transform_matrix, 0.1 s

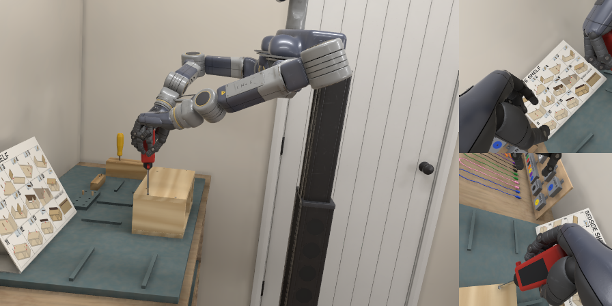R 443 130 317, 4 6 -100, 48 87 7, 25, tips -12 25 118, 27 57 123, 8 74 125, -13 67 122, -28 64 110. L 435 314 372, 40 -12 -91, -86 30 -42, 22, tips 15 -21 124, 15 -73 125, 7 -43 74, -10 -40 66, -21 -39 59. Base. Camera 209 1471 678, -1 -97 -25, -99 -2 10
right matrix: -0.876 0.482 0.036 0.443 0.483 0.874 0.060 0.130 -0.002 0.070 -0.998 0.317; gripper: 0.025; thumb: -0.012 0.025 0.118; index: 0.027 0.057 0.123; middle: 0.008 0.074 0.125; ring: -0.013 0.067 0.122; little: -0.028 0.064 0.110
left matrix: -0.327 -0.856 0.401 0.435 -0.945 0.304 -0.122 0.314 -0.018 -0.419 -0.908 0.372; gripper: 0.022; thumb: 0.015 -0.021 0.124; index: 0.015 -0.073 0.125; middle: 0.007 -0.043 0.074; ring: -0.010 -0.040 0.066; little: -0.021 -0.039 0.059
base: 0.000 0.000 0.000

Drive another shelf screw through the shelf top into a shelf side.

right matrix: -0.867 0.498 0.018 0.442 0.498 0.866 0.042 0.126 0.005 0.045 -0.999 0.301; gripper: 0.010; thumb: 0.018 0.074 0.098; index: 0.020 0.040 0.115; middle: 0.005 0.052 0.119; ring: -0.012 0.059 0.119
left matrix: -0.327 -0.856 0.401 0.436 -0.945 0.304 -0.120 0.314 -0.019 -0.418 -0.908 0.372; thumb: 0.015 -0.020 0.124; little: -0.021 -0.039 0.060
